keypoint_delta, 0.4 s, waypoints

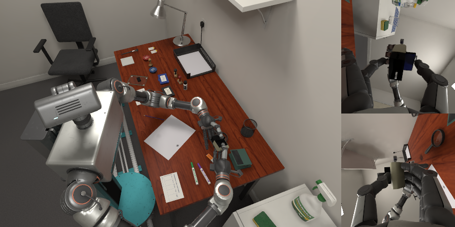R 204 952 508, 13 11 98, -16 98 -9, 25, tips 0 -23 145, 23 16 146, 0 20 146, -23 20 146. L 189 950 554, 36 13 -93, 21 -98 -6, 65, tips 0 47 145, 23 -99 132, 0 -35 147, -23 -102 129. Base. Camera 1203, -4 79 61, 100 5 0

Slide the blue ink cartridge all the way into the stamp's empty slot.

R500500500498515499502485501t500526489i500486494m500485495r500485495 L500500500499506500501494500t500501500i500497497m500508500r500500499 B500500500
